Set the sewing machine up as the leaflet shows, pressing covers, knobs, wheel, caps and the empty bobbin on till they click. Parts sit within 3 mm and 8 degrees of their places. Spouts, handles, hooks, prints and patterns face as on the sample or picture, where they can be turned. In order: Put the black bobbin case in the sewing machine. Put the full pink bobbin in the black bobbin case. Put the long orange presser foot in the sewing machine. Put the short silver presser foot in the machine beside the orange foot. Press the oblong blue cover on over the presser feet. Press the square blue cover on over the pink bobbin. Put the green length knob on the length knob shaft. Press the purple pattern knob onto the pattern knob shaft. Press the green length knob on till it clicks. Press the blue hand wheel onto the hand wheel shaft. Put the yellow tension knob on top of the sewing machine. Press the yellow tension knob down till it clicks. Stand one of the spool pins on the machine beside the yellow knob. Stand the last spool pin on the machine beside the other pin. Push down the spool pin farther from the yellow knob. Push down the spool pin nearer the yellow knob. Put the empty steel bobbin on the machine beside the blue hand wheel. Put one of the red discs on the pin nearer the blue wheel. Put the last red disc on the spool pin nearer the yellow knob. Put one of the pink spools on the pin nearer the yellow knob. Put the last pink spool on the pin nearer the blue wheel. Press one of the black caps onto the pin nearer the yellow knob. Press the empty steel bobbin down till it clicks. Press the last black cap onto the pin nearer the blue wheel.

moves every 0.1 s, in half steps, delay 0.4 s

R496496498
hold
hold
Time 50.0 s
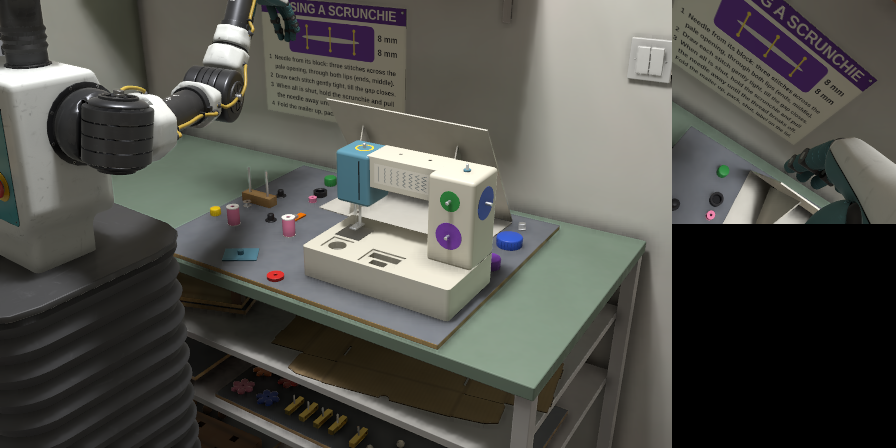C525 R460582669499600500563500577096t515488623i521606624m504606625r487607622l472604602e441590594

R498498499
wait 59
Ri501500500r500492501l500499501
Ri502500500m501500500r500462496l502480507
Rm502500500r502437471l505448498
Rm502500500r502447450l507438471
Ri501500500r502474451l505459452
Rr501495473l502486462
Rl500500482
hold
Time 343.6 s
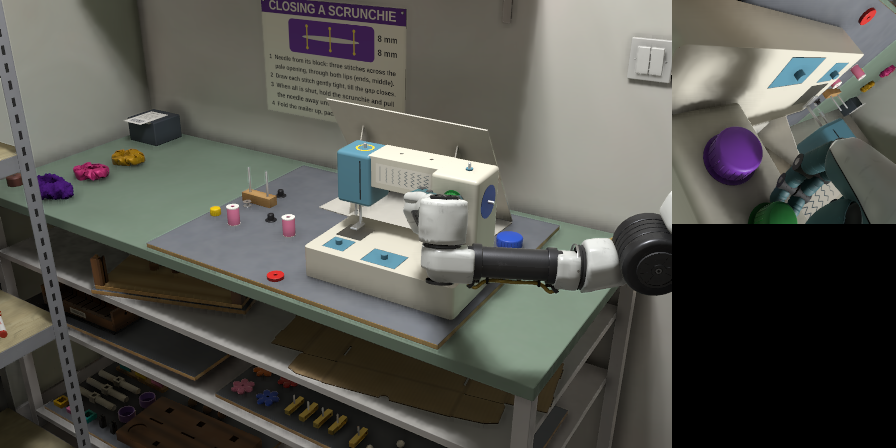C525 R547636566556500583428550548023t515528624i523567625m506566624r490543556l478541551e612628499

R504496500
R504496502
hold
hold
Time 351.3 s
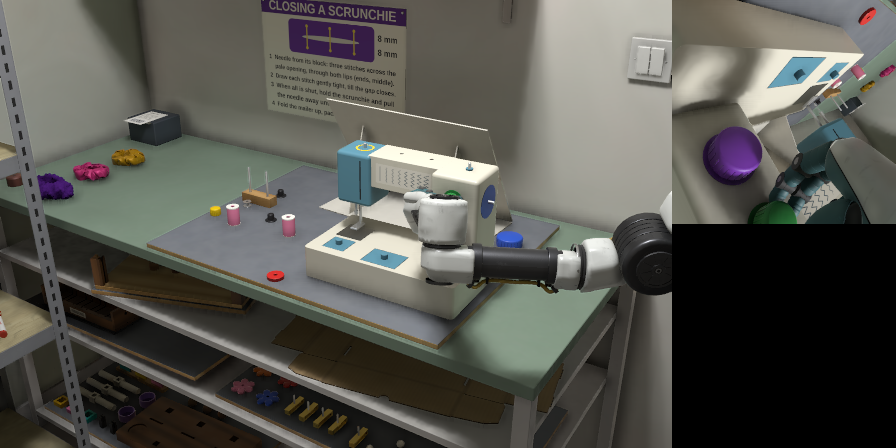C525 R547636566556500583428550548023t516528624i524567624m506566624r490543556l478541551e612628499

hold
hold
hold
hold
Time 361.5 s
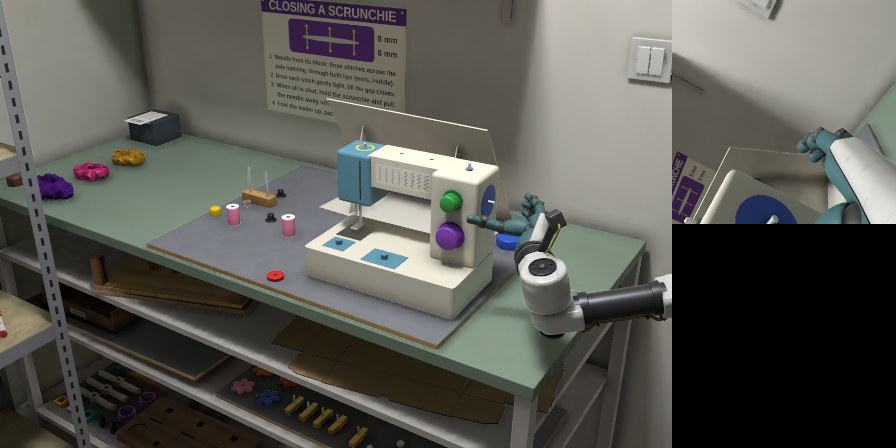C525 R570640570438483577577506564096t515467610i521626610m504626612r488627608l470622587e654640506

R470490517
R474490514
R476492513
R479492512
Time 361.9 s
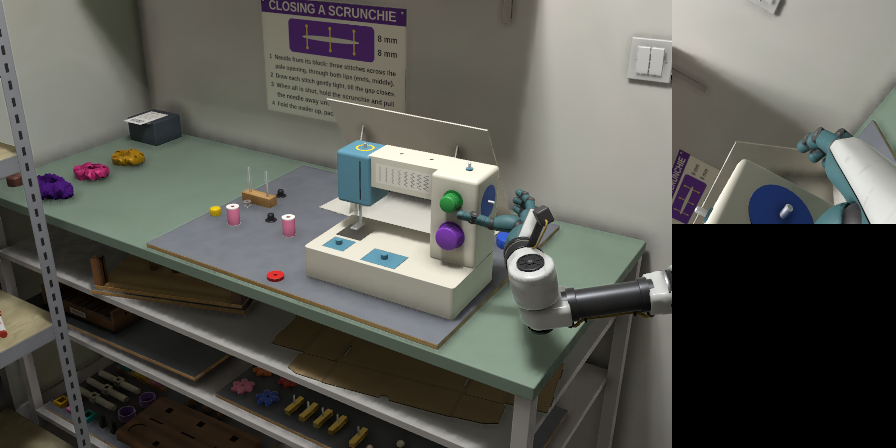C525 R565638572439484577578505563096t515467610i521626610m504626612r488627608l470622587e650639507

R486494507
R495496502
hold
Rt500503503i500495504m500495504r500494504l501495505
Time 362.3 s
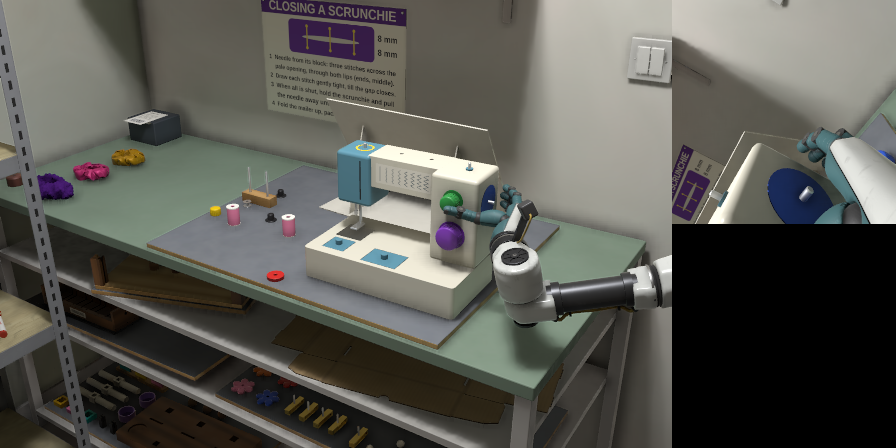C525 R559637576438484577578505563096t515467610i521626610m504626612r488627608l470622587e643638509

Rt500506504
Ri500495504m500495504r500495504l501496504
Rt500499499i500495504m500495504r500496503l501497503
Ri500499500m500495503r500501499l501497503
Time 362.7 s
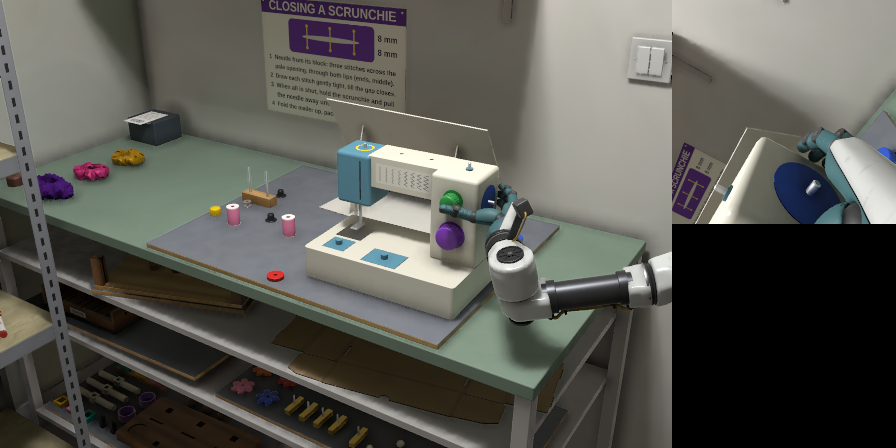C525 R559637576438484577577505563096t515467610i521626610m504626612r488627608l470622587e643638510

Rm500495504r500501499l500496504
Rm500495503l500495504
Ri500501500m500495503l500495504
Rt500501501i500501500m500499500l500497503
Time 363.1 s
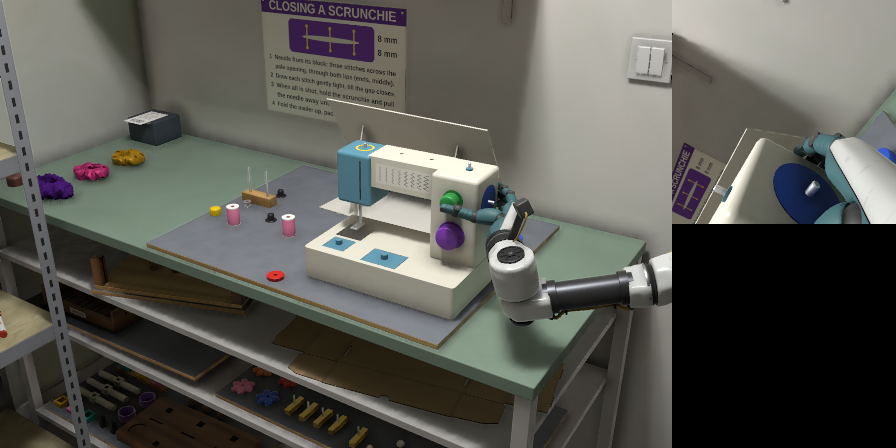C525 R559637576438484577578505563096t515469612i521621615m504619617r488621612l472616593e643638510

Rt500507504i500498501m500498500r500499500
Rt500514508i500492503m500495501r500498501
Rt501523511i499488505m500492502r500497501
Rt501522510i499489505m500491502r500498501
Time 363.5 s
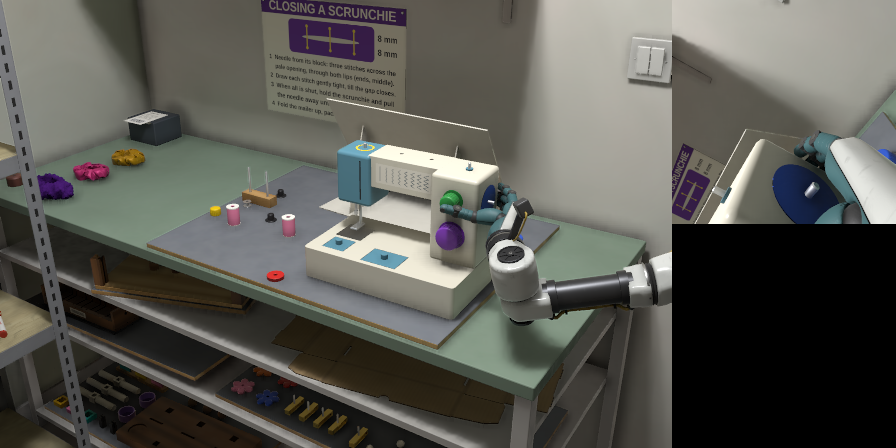C525 R559637576439484577578505563096t515468611i521622614m504615620r488623611l472614596e643638510

Rt500520508i499488505m500489502l500496503
Rt500520507i500486506m500487503r500499501l500494504
hold
Rt499520506m500487503
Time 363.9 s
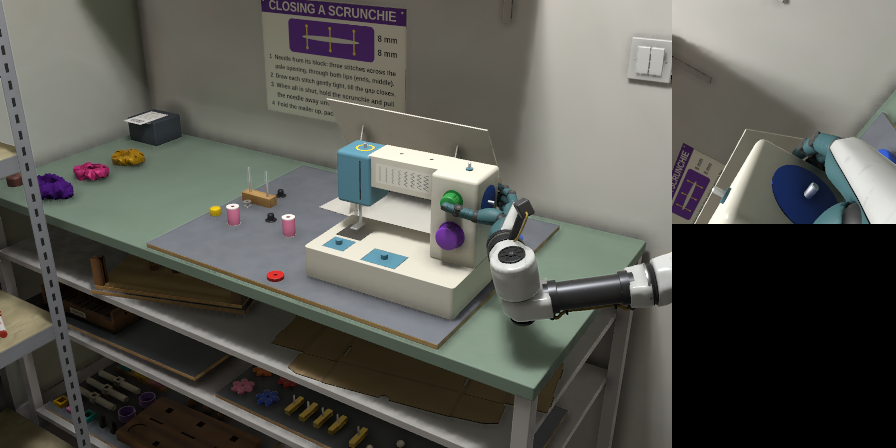C525 R559637576438484577578505563096t516476616i521618615m504615620r488620612l472613596e643638510

Rm500488503r500499501l499496503
Rr500499501
Rr500498501
Rr500498501
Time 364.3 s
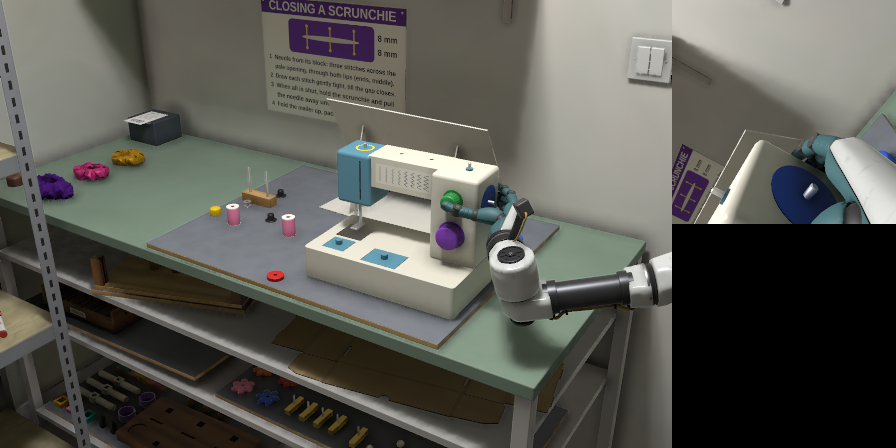C525 R559637576439484578578504562096t516477617i521617617m504613621r488620613l473611598e643638510

Rt498520506
hold
R492496498501498503500r500498501
Rt498519506
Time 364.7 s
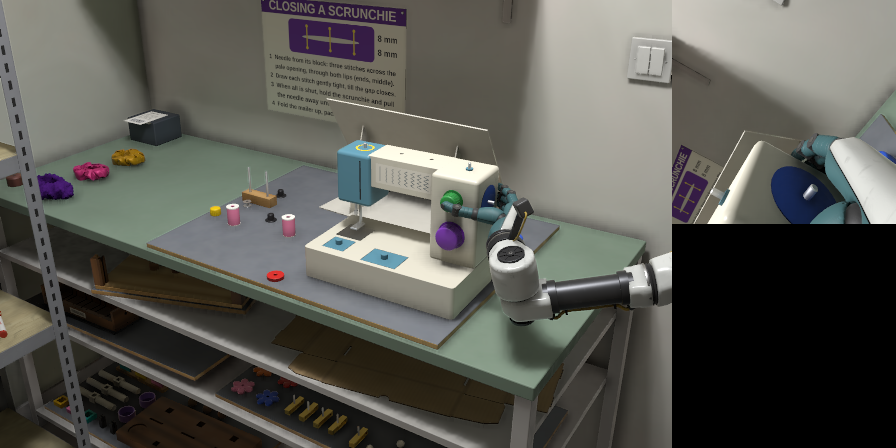C525 R560637576439484578578504562096t516477617i521616617m504613622r488619614l472611598e642638510

hold
hold
Rr500498501
Rt498518506r500497501
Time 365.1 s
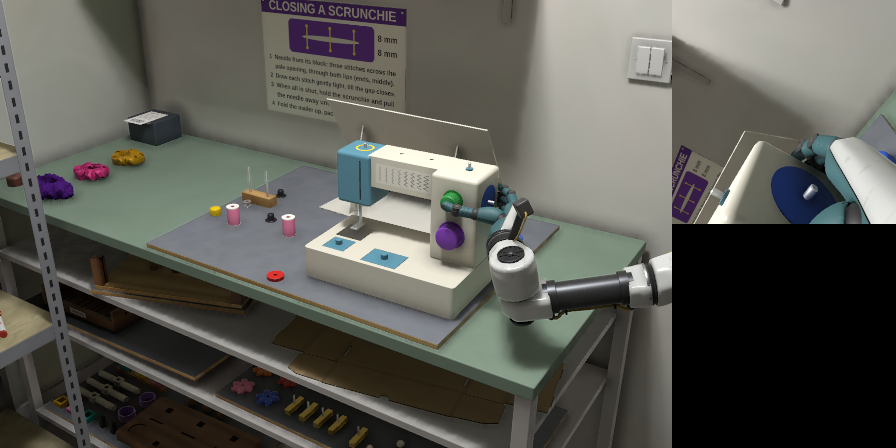C525 R560637576440484578579505562096t516477617i521616617m504613622r488618614l472611598e642638510

Rr500497502l499496503
Rm501488502
Rt497518505m501489502
Rr500496502
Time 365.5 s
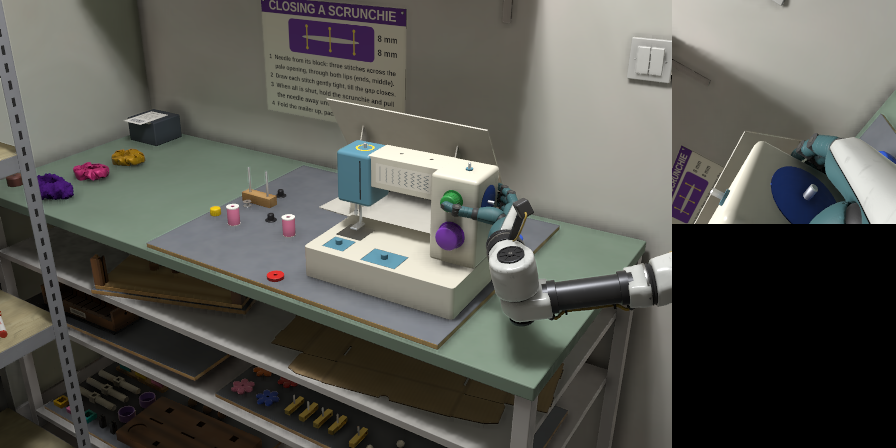C525 R560637576440484578579505562096t516477617i521616617m504613622r488618614l472611598e642638510

hold
Rt497517505r500495502l500495503
Rm500488502
Rt497516505
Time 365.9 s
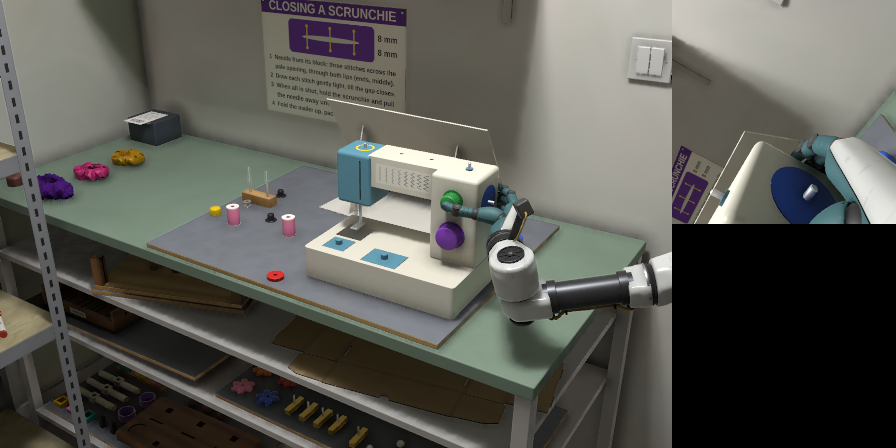C525 R560637576440484578579505562096t515477617i521616617m504613622r488618615l472611598e642638510

Rl499496503
hold
Rt496516505
hold
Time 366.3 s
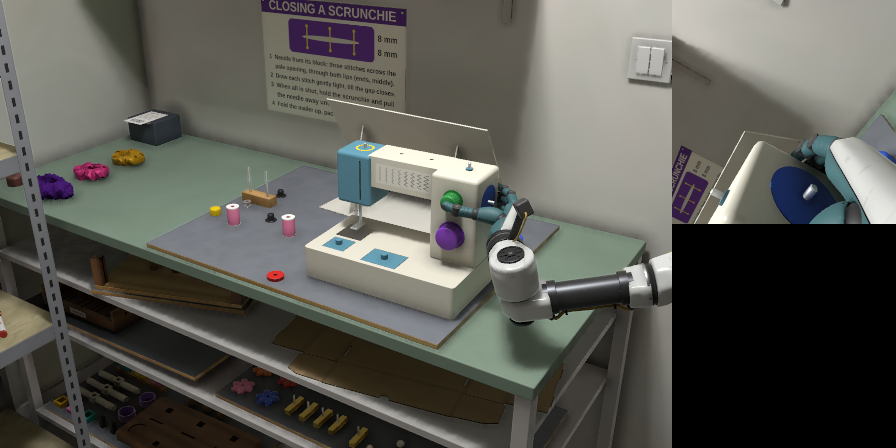C525 R560637576440484578579505562096t516477617i521616617m504613622r488617615l472610598e642638510

Rt496515505
hold
hold
Rr500495502
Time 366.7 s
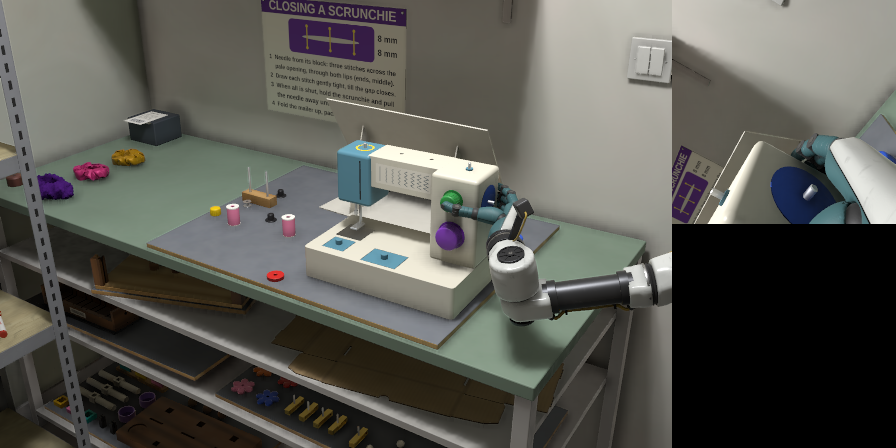C525 R560637576440484578579505562096t515477617i521616617m504613622r488617615l472611598e642638510

hold
Ri500489504
hold
R492496498
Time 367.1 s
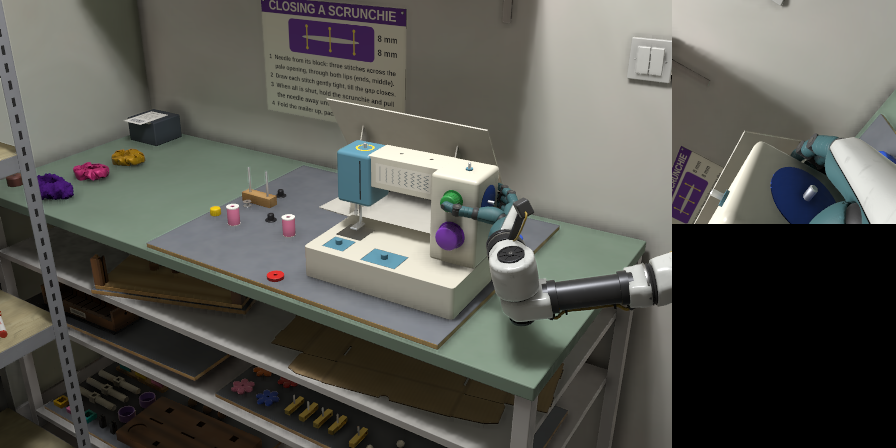C525 R560637576440484578579505562096t515476617i521616617m504612622r488617615l472610598e642638510

Rm501488502
Rr500495503l499495503
hold
Rr500494503
Rr500493503
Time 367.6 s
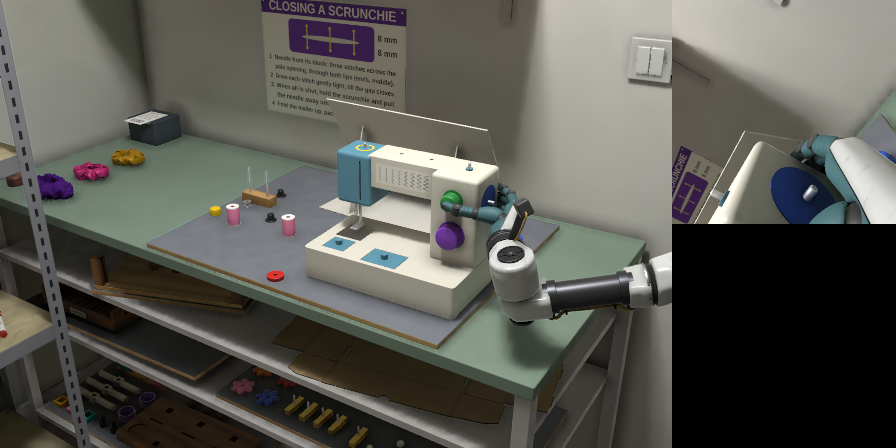C525 R560637576440484578579505562096t515476617i521616617m504612622r488617615l472610598e642638510

hold
Rr500493503
hold
Rt497515504
Rt497515505r500493503
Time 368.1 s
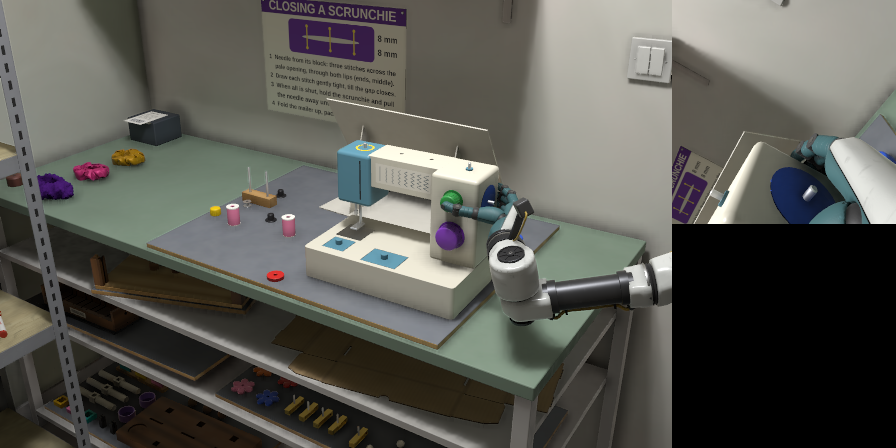C525 R560637577440484578579505562096t515476617i521616617m504612622r488617616l472610598e642638510

hold
hold
hold
Rr500493503
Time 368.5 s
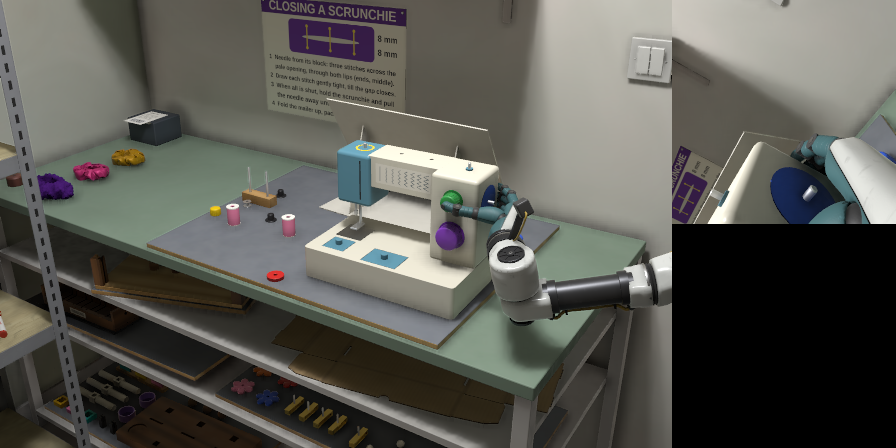C525 R560637577440484578579505562096t516476617i521616617m504612622r488617616l472610599e642638510

hold
Rm500489502
Rr500492503
hold
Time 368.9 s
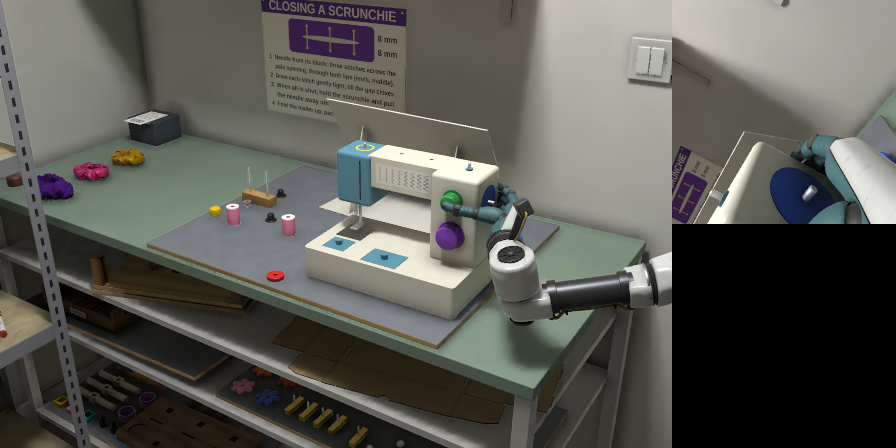C525 R560637577440484578579505562096t516476617i521615617m504612622r488616616l472610599e642638510

hold
hold
Rm501488502
hold
hold
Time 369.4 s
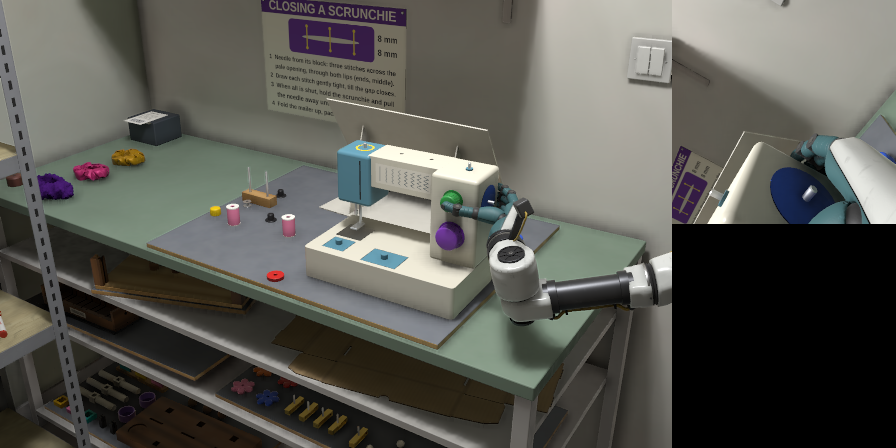C525 R560637577440484578579504562096t516476617i521615617m504612622r488616616l472609599e642638510

Rt496515505
hold
hold
hold
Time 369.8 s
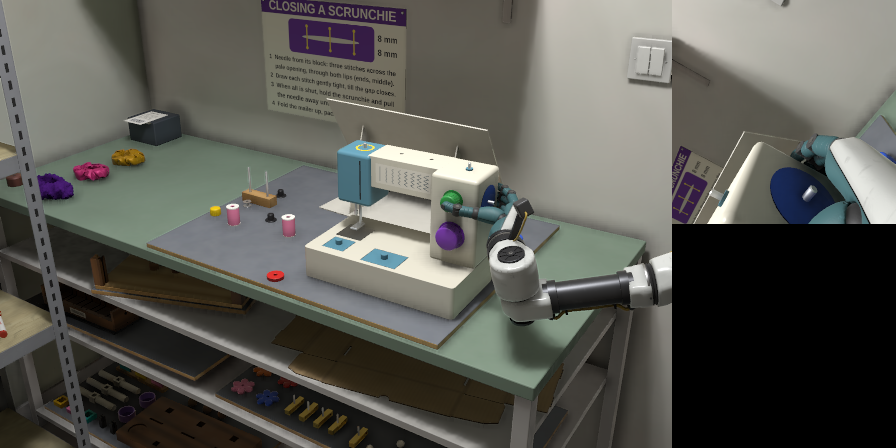C525 R560637577440484578579504562096t516476617i521615617m504612622r488616616l472609599e642638510

Rr501492503
hold
hold
hold
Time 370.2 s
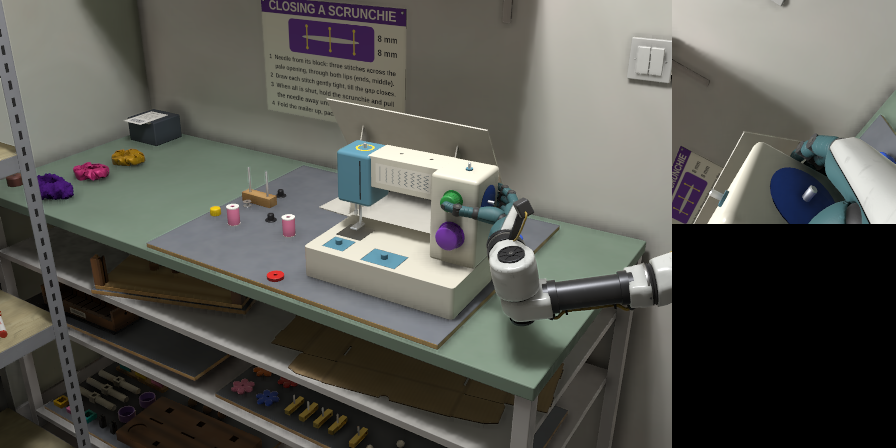C525 R560637577440484578579505562096t516476617i521615617m504612622r488616616l472609599e642638510

hold
hold
hold
hold
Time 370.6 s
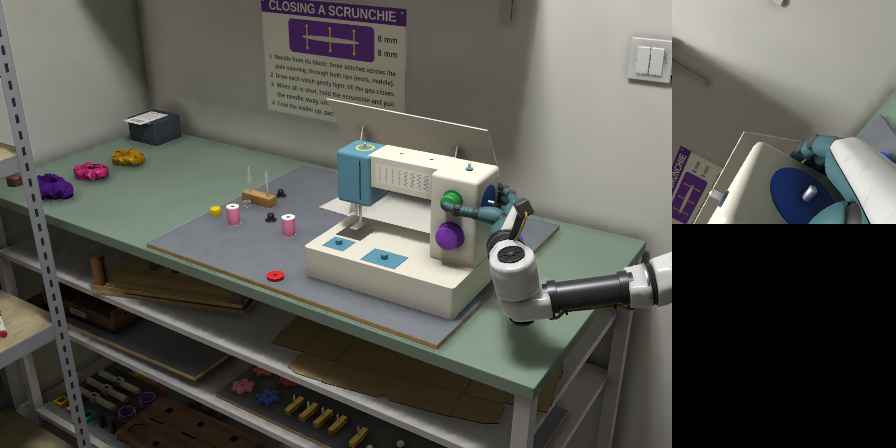C525 R560637577440484578579505562096t516476617i521615617m504612622r488616616l472610599e642638510

hold
hold
hold
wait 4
Rm501488503r500492504
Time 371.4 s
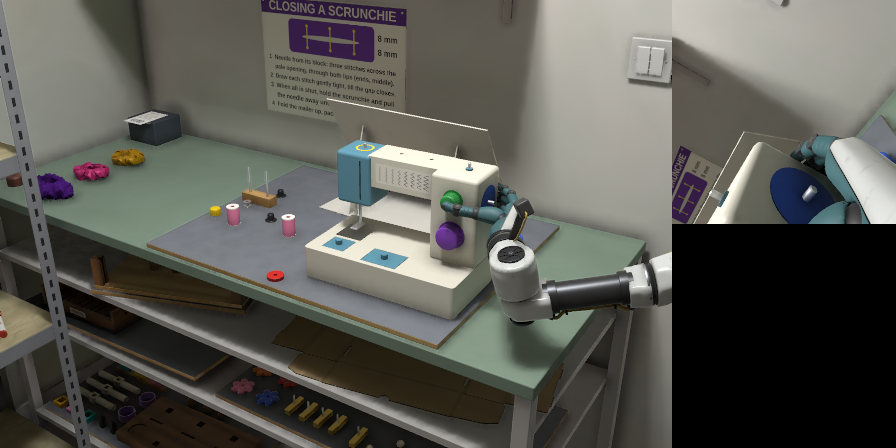C525 R560637577440484578579505562096t516476617i521615617m504612622r488616616l472609599e642638510

hold
Rr500491504
Rr500489504
hold
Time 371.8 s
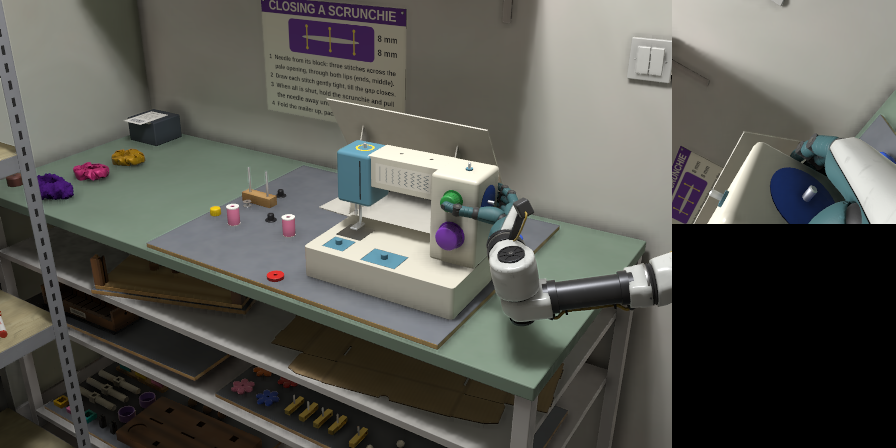C525 R560637577440484578579505562096t516476617i521615617m504612622r488616616l472610599e642638510

hold
hold
hold
Rm500488502
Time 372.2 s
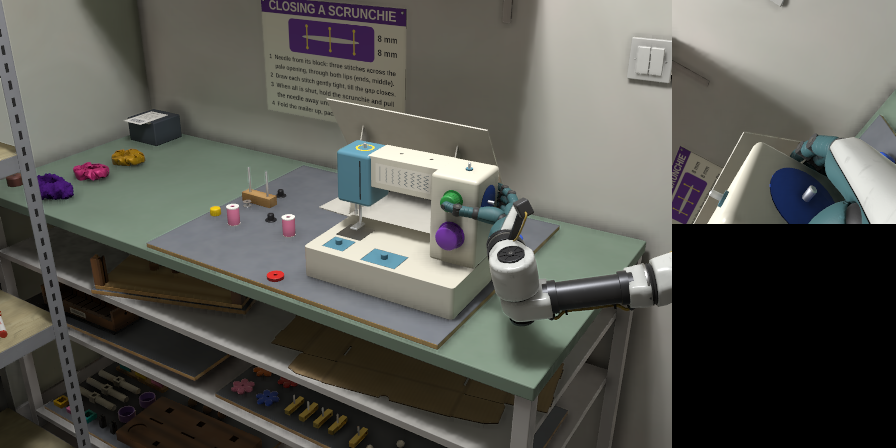C525 R560637577440484578579505561096t516476617i521615617m504611623r488616617l472609599e642638510

hold
hold
hold
Rr501490504
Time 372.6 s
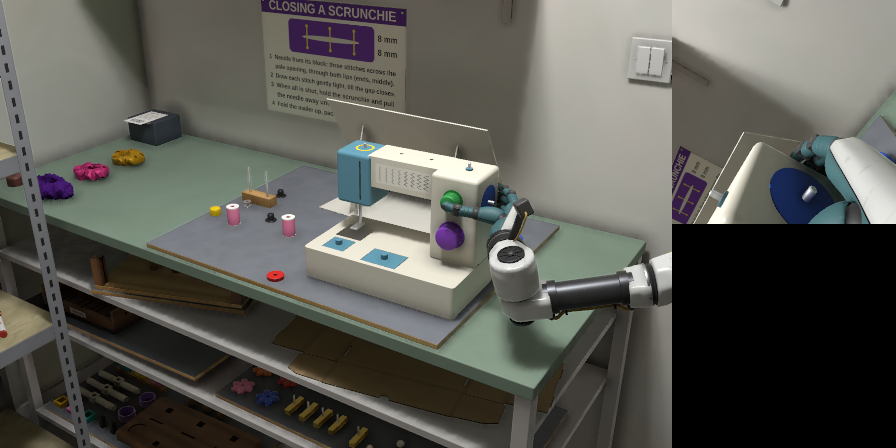C525 R560637577440484578579505561096t516476617i521615618m504611623r488616617l472609599e642638510

hold
hold
hold
Rl499496503
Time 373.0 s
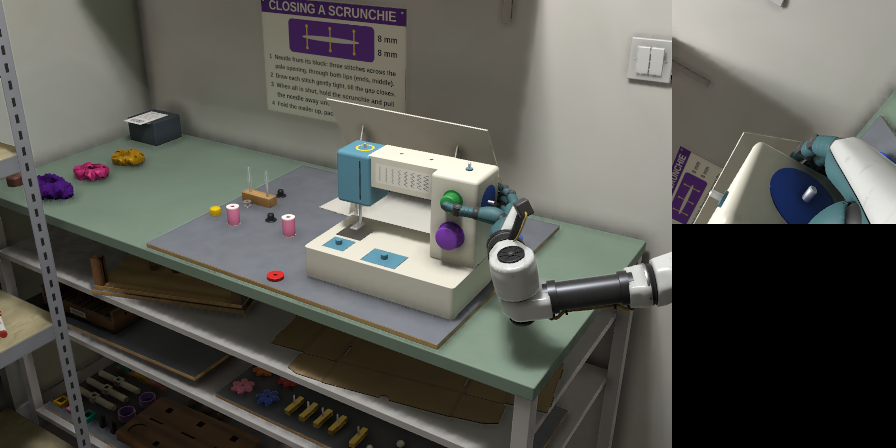C525 R560637577440484578579504561096t516476617i521615618m504611623r488616617l472609599e642638510

Rr500489504
hold
hold
hold
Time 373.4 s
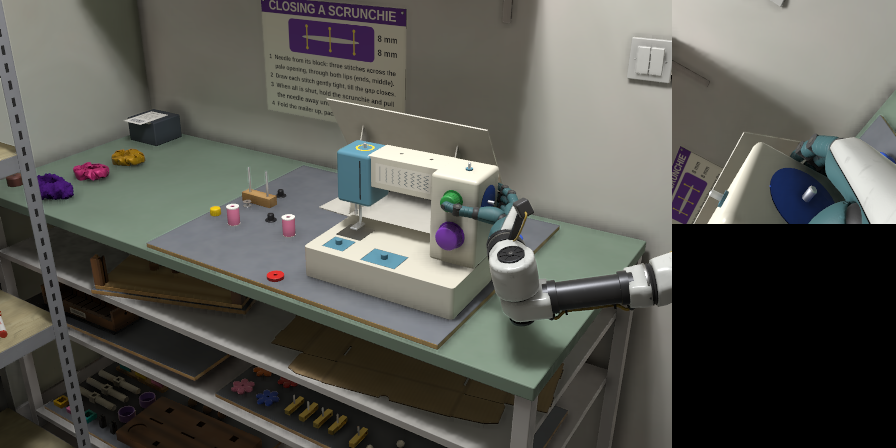C525 R560637577440484578579505561096t516476617i521615618m504611623r488616617l472610599e642638510

hold
hold
Rt499512505i500493503m501492502r500493503l499499501
Rt499502501i500498501m500498501r500498501l500499500
Rt500499499i500502499m500501499r500501499l500502499
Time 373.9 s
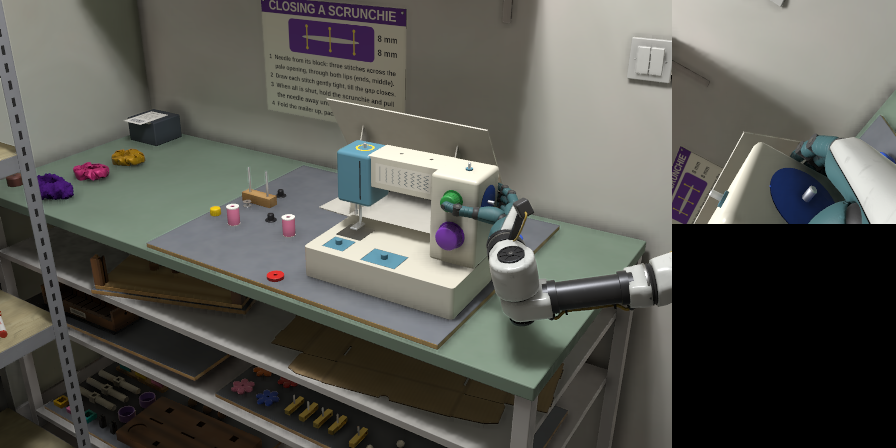C525 R560637577440484578579505561096t516476617i521615617m504611623r488616617l472610599e642638510

Rt503497497i500504497m500503497r500503498
Rt502494496i500507495m500508494r500502497l499506495
Rt500492492i500510491m500512490r500507494l497514485
Rt498496496i500510492m500511490r500506494l497513486
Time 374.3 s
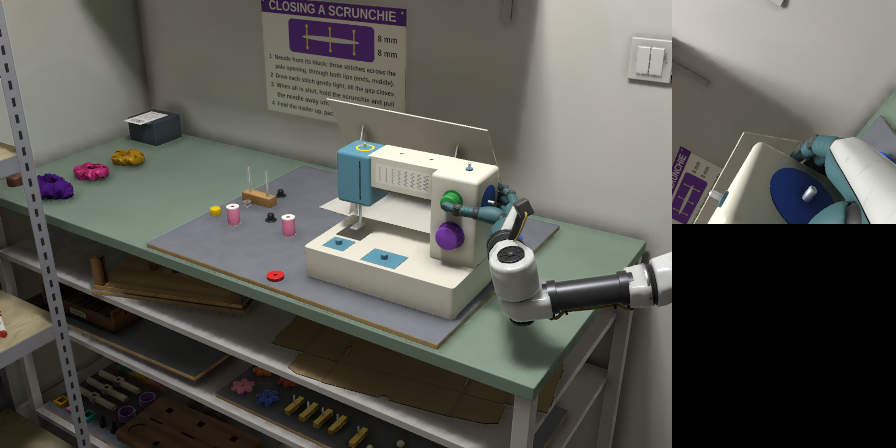C525 R560637577440484578579505561096t516475617i521616617m504612623r488616616l472610598e642638510

Ri500503498m500507494r500507494l498508491
R504498495t498501500i500499502m500502498r500503497l500502498
R518500486m500500501r500501500l500499501
R533504476t499500500
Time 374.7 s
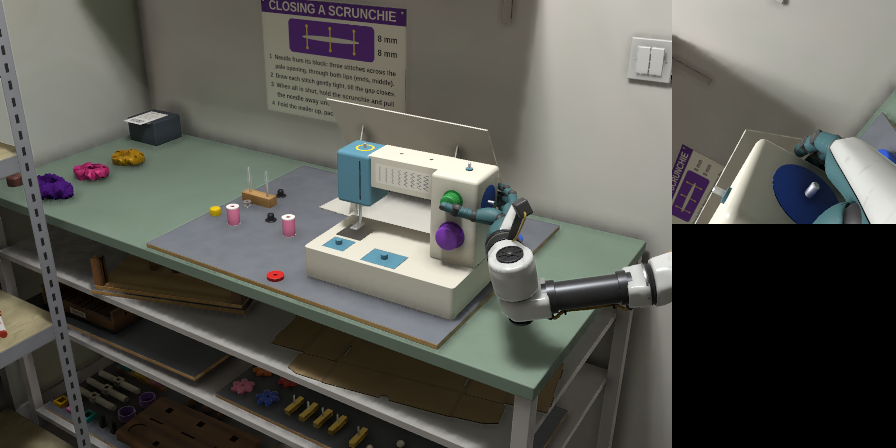C525 R559637576439484578578505562096t517468612i521623612m504621617r488622612l472616593e642638510

R544506468
R546506468
R548508474499500506500
R548508483498500514500
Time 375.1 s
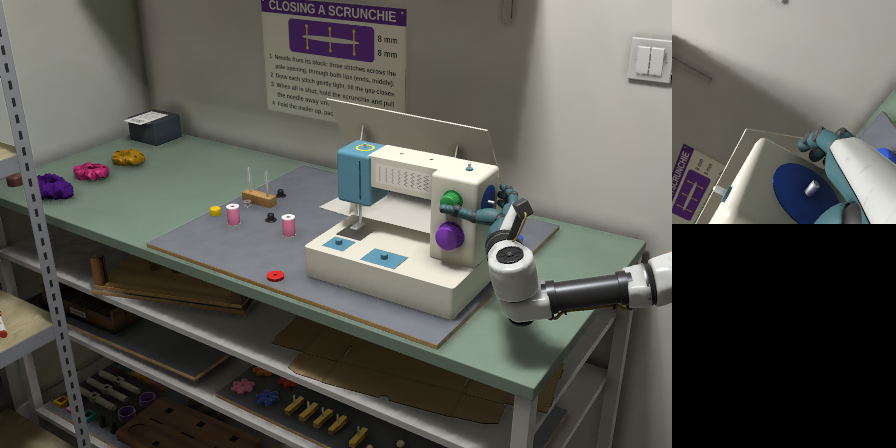C525 R559637576439483577578505563096t515467610i521627610m504627611r488628607l470623586e643638509

R545510494493502523500
R538510504494502526500
R529508509495502524500
R521504508496502518500
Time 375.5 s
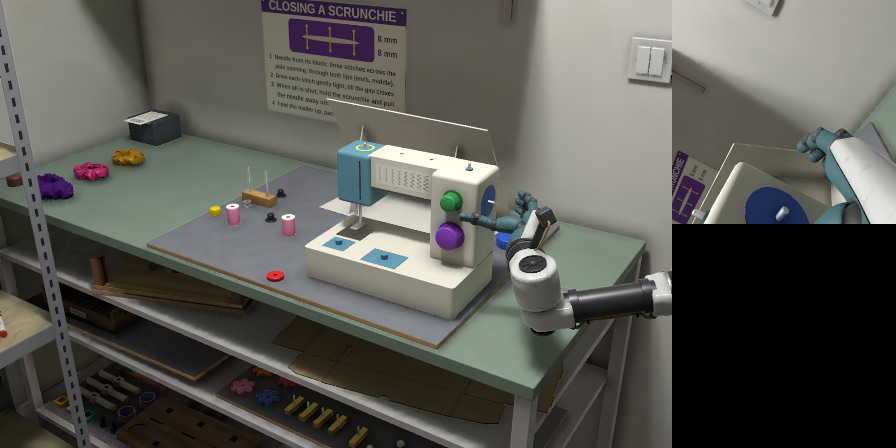C525 R568639571439483577578506563096t515467610i521626610m504627612r488627608l470622587e652640506

hold
R504498500498500504500
hold
hold
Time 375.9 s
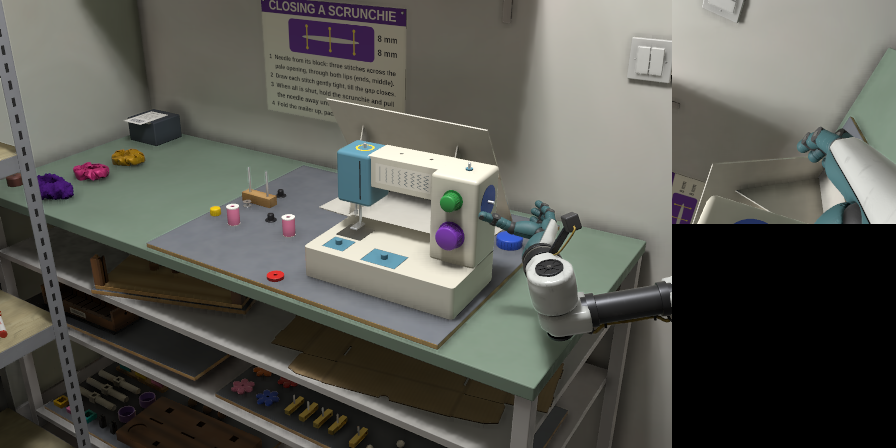C525 R576641571443477579576520562096t515467610i521626610m504627612r488627608l470622587e657640506

hold
hold
hold
Rt500503503i500496504m500498502r499496502l500500501
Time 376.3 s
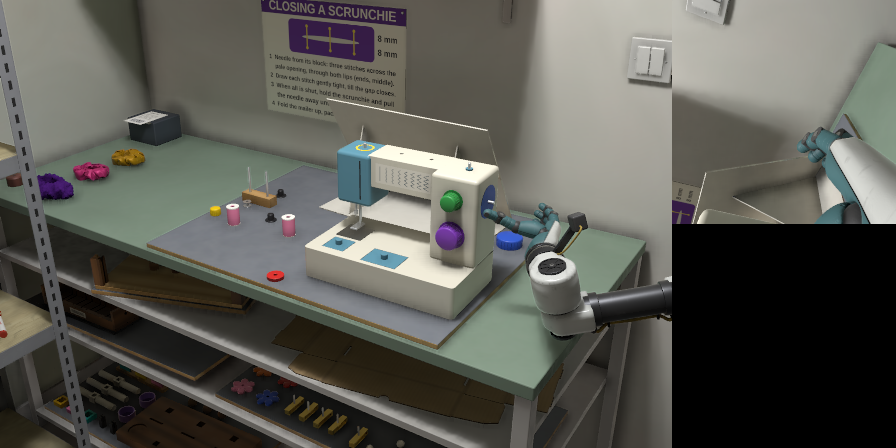C525 R577641571444476579575524561096t515467610i521626610m504627612r488627608l470622587e658640507

Rt503509508i502494507m501493506r499474508l500491508
Rt500515510i502486510m502488509r500429494l504450519
Rt499517509i502485509m502484510r502421466l508422496
Rt501512506i501489506m501486508r503446455l508432464
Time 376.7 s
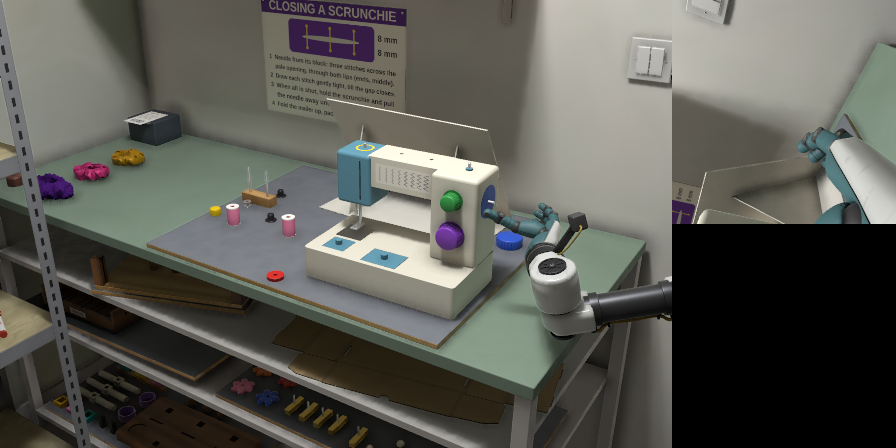C525 R577641572444476579575524561096t515467610i521626610m504626612r488627608l470622587e658640507

Ri500492504l504467457
Rl502494476
Rt498501500l501500494
Rr500500498l501500498
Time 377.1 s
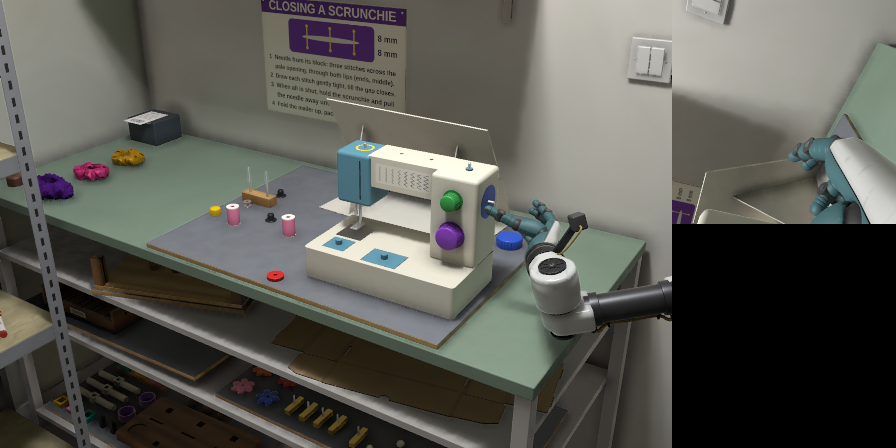C525 R577641572444476579575524561096t515481620i523614620m506615621r488558603l475572606e658640507

Rr500500498l500500498
R503498499500500504500t500514501i500491501m500491500r500500496l500500497
R510500502498500510500t500517502i500488501m500488500
R520504509495502520500t500515501i500487500m500488500
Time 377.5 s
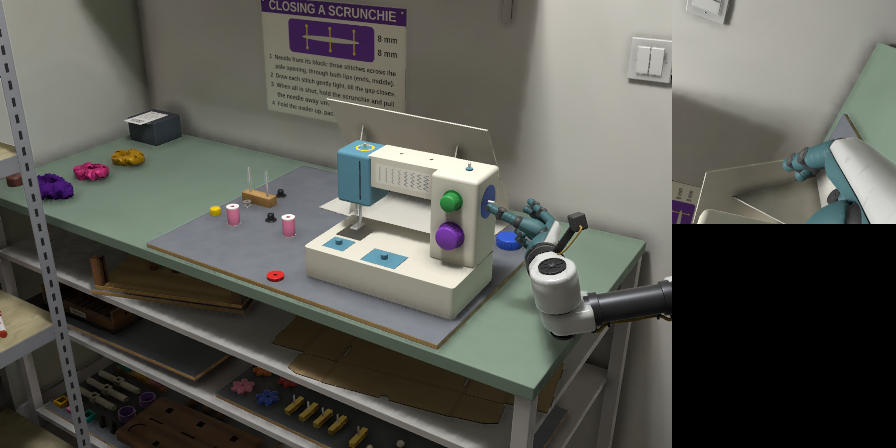C525 R577641571444476579575524561096t517488623i523606624m506606625r490540571l479539563e658640507

R531508514493502530500t500506500i500491500m500489500
R537510520494504537500t500503500i500495500m500495500
R540510523492504540500i501500500m501500500
R538508527493506543500i500499500m500498500
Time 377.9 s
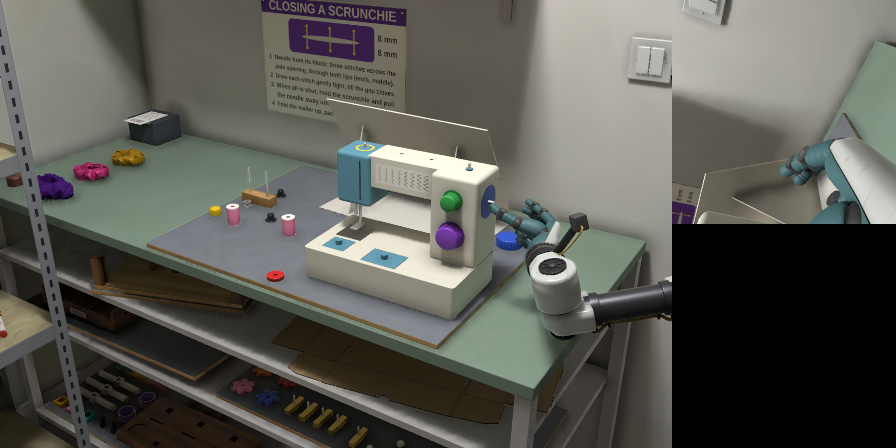C525 R578642572445474579575527561084t515499624i523597626m506599625r490540567l479539560e659639507

R537510529493506543500i500499500m500498500
R537510529493506543500
R537510530493506543500
R534510531493506543500
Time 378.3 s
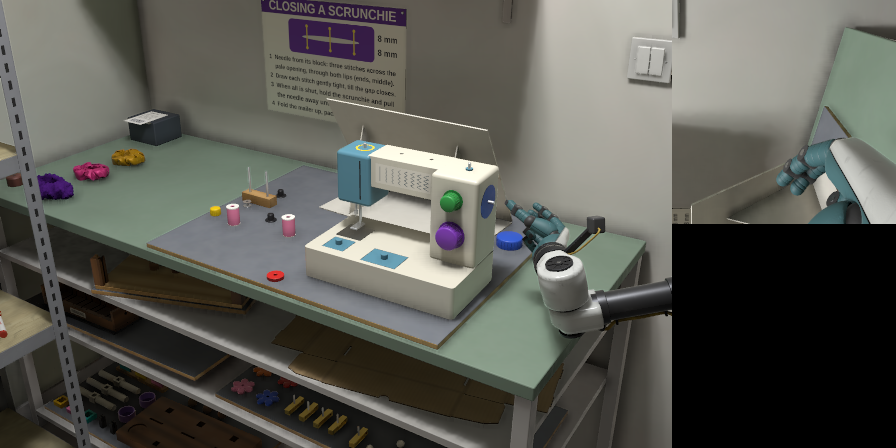C525 R585643576453467581568545558068t515506625i523589625m506590625r490540567l479539560e662639509

R533512533494506541500
R531510532494508541500
R531510532493508543500
R529510533493508543500
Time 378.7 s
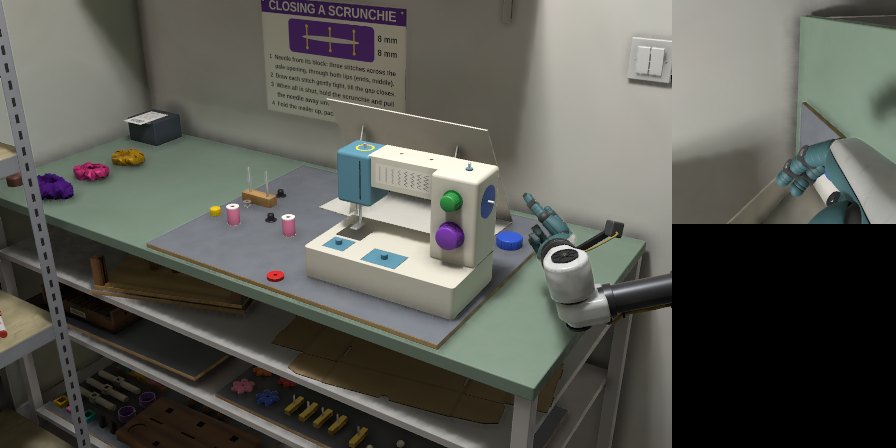C525 R593645581467459585554565553067t515506625i524588625m506588625r490540567l479539560e666637513

R529512533496508542500
R526512534496510542500
R526512534496512542500
R526512534493512543500
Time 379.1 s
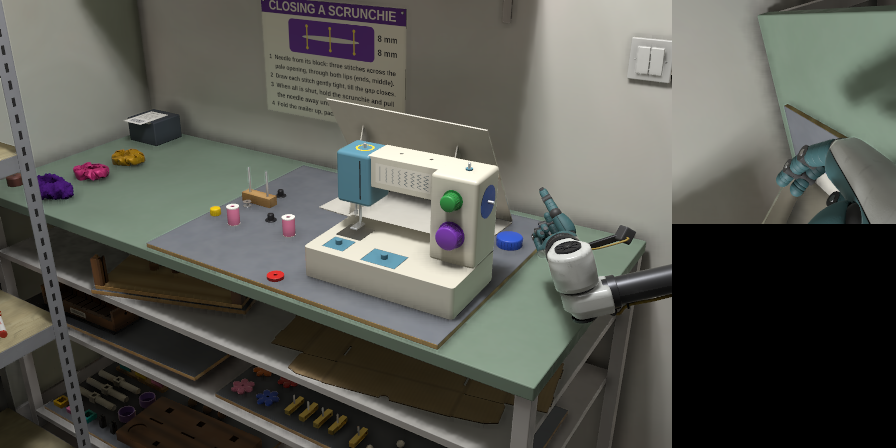C525 R600648589485455588533581548067t515506625i524588625m506588625r490540567l479539560e669634520

R524512533494512541500
R524512533496512542500
R522512533497514540500
R523512531497514540500
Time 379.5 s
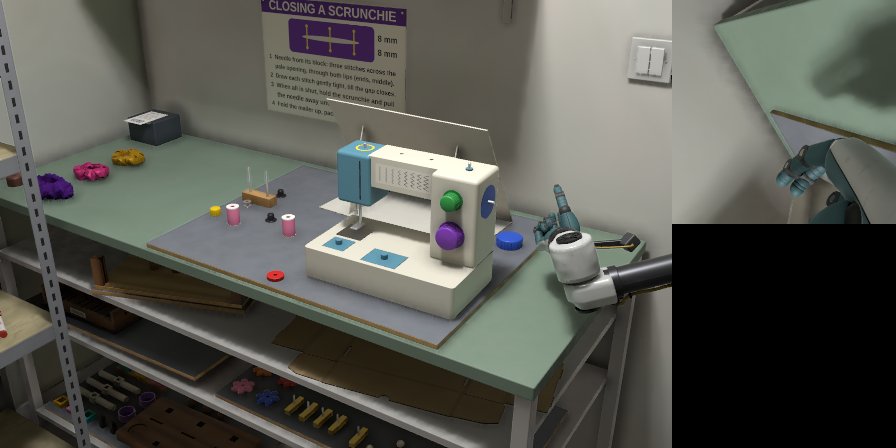C525 R606651595501455589515588544067t515506625i524588625m506588625r490540567l479539560e670633524

R521512530497514540500
R520514529496516542500
R518514528497516540500
R519512526497516540500
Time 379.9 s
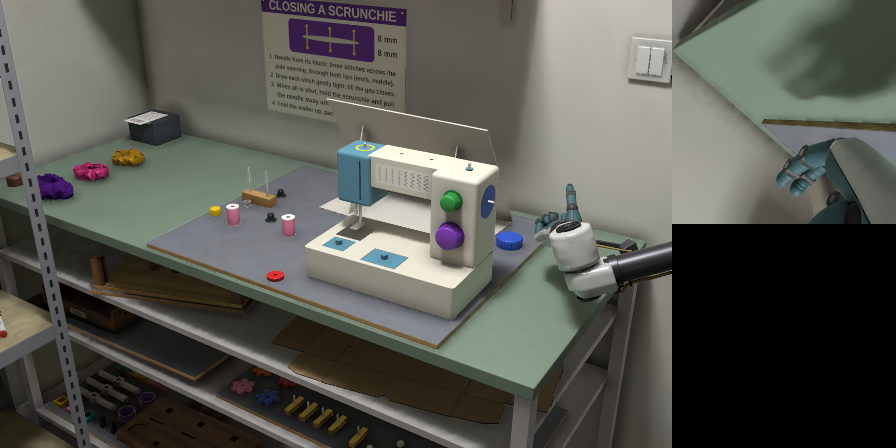C525 R611654602520461590494591541067t515506625i524588625m506588625r490540567l479539560e671630529

R519512526497516540500
R518512524497518540500
R514514522497518540500
R512514521497520540500
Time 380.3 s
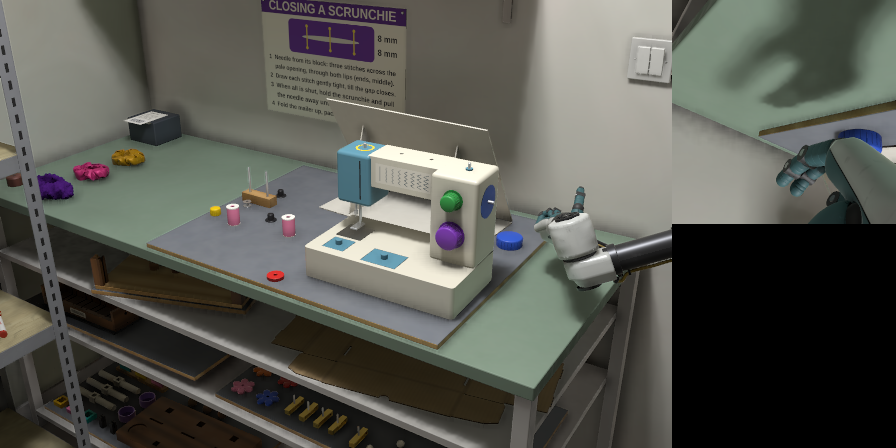C525 R616657608539471588474587541067t515506625i524588625m506588625r490540567l479539560e672627534

R512512521497520540500
R509510518498518532500
R505504509498510519500
hold
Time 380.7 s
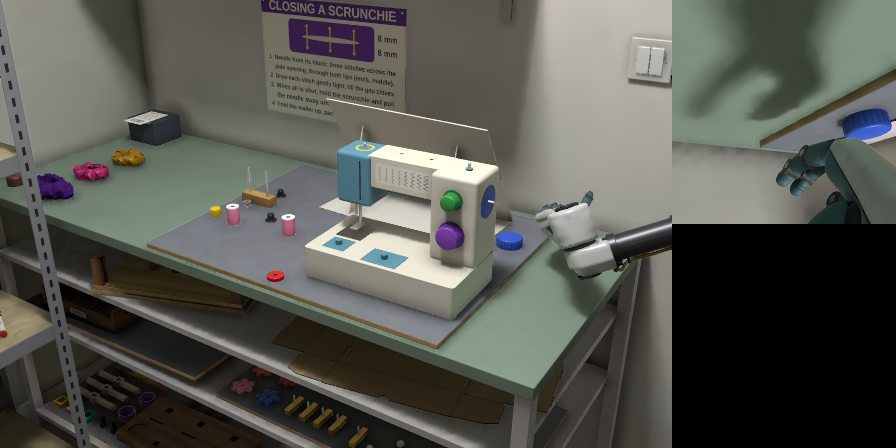C525 R620661612554485583456579543067t515506625i524588625m506588625r490540567l479539560e673623539

hold
hold
hold
hold
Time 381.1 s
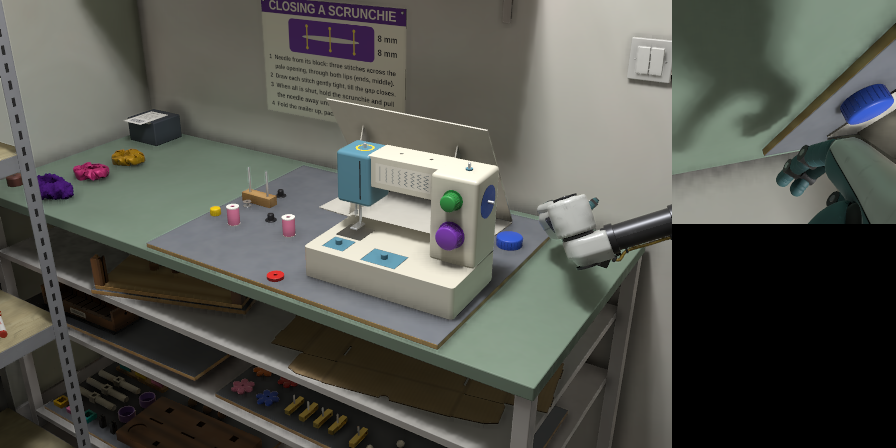C525 R623664616565499576445569548067t515506625i524588625m506588625r490540567l479539560e672621542

R502502505500508513500
R506508511498516528500
R506512516497522539500
R507512514497522539500
